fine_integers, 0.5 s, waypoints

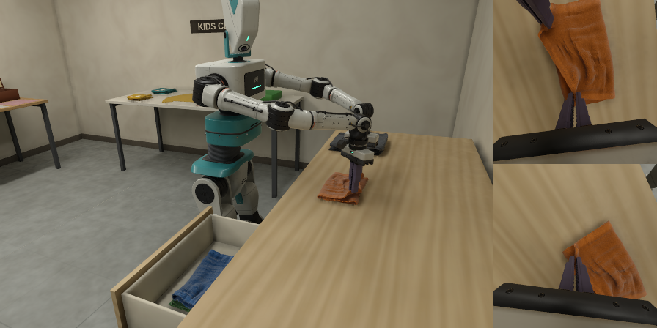R 588 -89 857, -1 0 -100, -73 68 1, 5. L 579 92 861, 0 0 -100, -99 14 0, 6. Base. Camera 740 -1341 1436, -41 84 -36, 91 42 -3
58804,-8852,85656,12552,-28730,-52,478,57883,9175,86061,-20557,23724,1,645,0,0,0

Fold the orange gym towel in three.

57509,-8931,88849,13132,-28543,-4,552,56887,9273,89742,-22112,22340,38,508,4,-4,-2
